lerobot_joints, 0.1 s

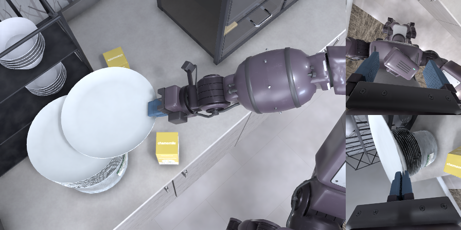R joints 26 148 -4 125 -49 10 -82, 612 -278 314, 75 31 -58, -51 -28 -81, 2. L joints 161 48 -63 98 -31 108 -77, 318 -16 524, 0 0 -100, 0 -100 0, 94. Torso joints 160. Camera 406 -30 1067, 19 -31 -93, -90 -43 -4
{"right_j1.pos": 26.5, "right_j2.pos": 147.6, "right_j3.pos": -4.0, "right_j4.pos": 124.9, "right_j5.pos": -48.9, "right_j6.pos": 9.6, "right_j7.pos": -81.6, "right_grip.pos": 2, "left_j1.pos": 160.6, "left_j2.pos": 48.4, "left_j3.pos": -62.8, "left_j4.pos": 97.8, "left_j5.pos": -31.2, "left_j6.pos": 107.7, "left_j7.pos": -76.5, "left_grip.pos": 100, "t1.pos": 160.2}

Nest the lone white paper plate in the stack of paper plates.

{"right_j1.pos": 13.5, "right_j2.pos": 147.7, "right_j3.pos": 10.3, "right_j4.pos": 120.2, "right_j5.pos": -72.6, "right_j6.pos": 11.0, "right_j7.pos": -56.2, "right_grip.pos": 0, "left_j1.pos": 160.5, "left_j2.pos": 48.4, "left_j3.pos": -62.8, "left_j4.pos": 97.8, "left_j5.pos": -31.3, "left_j6.pos": 107.7, "left_j7.pos": -76.6, "left_grip.pos": 100, "t1.pos": 160.2}
